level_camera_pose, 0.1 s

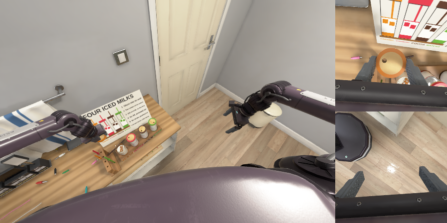R 353 581 328, -26 96 4, 17 0 99, 110. L -411 646 265, -16 97 20, 79 0 61, 57. Base. Camera 832, 0 82 58, 100 0 0
R588645332474596504517500599110 L397662316484597520579500561057 B500500500

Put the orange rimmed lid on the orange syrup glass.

L410664313485597521583500556048
